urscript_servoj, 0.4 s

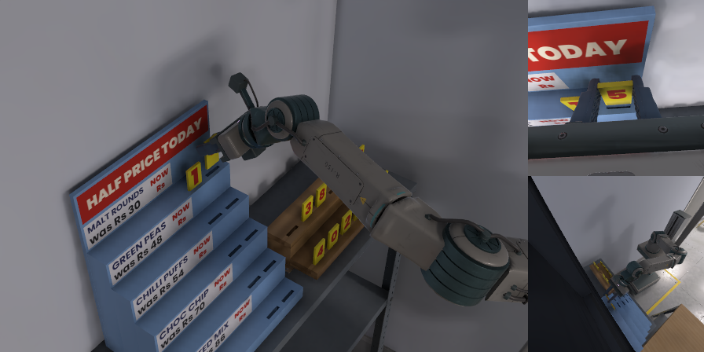R joints -64 69 -93 72 -92 -49 -22, 767 306 335, 79 11 -61, 13 -99 0, 35. Torso joints 533. Camera 1 970 1121, 52 -55 -65, -72 -69 0
servoj([-1.1246, 1.1958, -1.6169, 1.2496, -1.6030, -0.8554, -0.3900])
rq_move(174)
set_torso([0.533])

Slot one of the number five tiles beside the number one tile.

servoj([-1.1352, 1.2112, -1.5955, 1.2806, -1.5777, -0.8260, -0.4168])
rq_move(254)
